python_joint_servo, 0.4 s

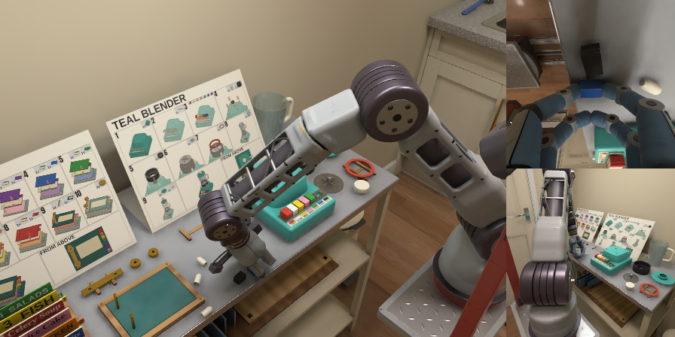R joints -52 39 99 -17 65 64, 667 344 24, -1 -44 -90, 100 -2 1, 20, tips 18 -17 146, 18 19 146, -18 6 141, -18 -6 141. Torso joints 314. Base. Camera 139 881 924, 56 -54 -63, -68 -73 2
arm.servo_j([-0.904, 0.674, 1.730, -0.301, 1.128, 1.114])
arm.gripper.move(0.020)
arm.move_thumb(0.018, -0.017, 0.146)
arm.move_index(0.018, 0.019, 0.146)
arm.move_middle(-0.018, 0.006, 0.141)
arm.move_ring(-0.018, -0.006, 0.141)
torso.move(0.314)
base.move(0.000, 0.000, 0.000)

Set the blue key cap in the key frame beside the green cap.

arm.servo_j([-0.899, 0.647, 1.735, -0.296, 1.142, 1.129])
arm.gripper.move(0.005)
arm.move_thumb(0.018, -0.009, 0.144)
arm.move_index(0.018, 0.008, 0.143)
arm.move_middle(-0.018, 0.009, 0.143)
arm.move_ring(-0.018, -0.009, 0.143)
